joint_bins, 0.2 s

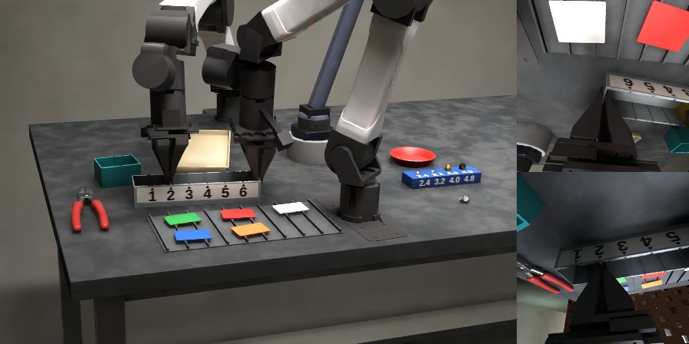R joints 58 49 55 58 83 -21, 329 133 32, 6 33 -94, -98 19 0, 1. L joints 52 -15 139 52 86 -48, 185 172 26, -1 -11 -99, 98 -18 1, 1. Camera 698 1415 513, -36 -87 -33, -93 37 3

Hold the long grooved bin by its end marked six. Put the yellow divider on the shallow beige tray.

128 128 127 129 128 128 0 128 128 128 128 128 128 0
